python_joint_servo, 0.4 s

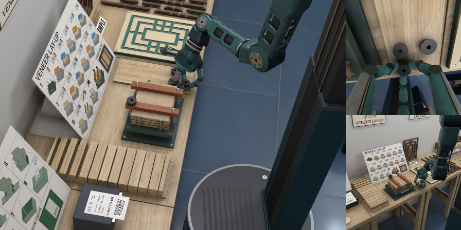R joints 51 0 84 40 -87 84, 317 -180 29, 1 0 -100, -74 -67 0, 25, tips 0 -20 152, 19 11 152, -18 10 152. Torso joints 828. Base. Camera 479 1251 1487, -6 -66 -75, -100 1 7
arm.servo_j([0.889, -0.002, 1.470, 0.700, -1.520, 1.460])
arm.gripper.move(0.025)
arm.move_thumb(0.000, -0.020, 0.152)
arm.move_index(0.019, 0.011, 0.152)
arm.move_middle(-0.018, 0.010, 0.152)
torso.move(0.828)
base.move(0.000, 0.000, 0.000)

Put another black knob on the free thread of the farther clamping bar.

arm.servo_j([0.838, -0.039, 1.727, 0.761, -1.698, 1.635])
arm.gripper.move(0.010)
arm.move_thumb(0.000, -0.013, 0.149)
arm.move_index(0.009, 0.005, 0.147)
arm.move_middle(-0.007, 0.004, 0.147)
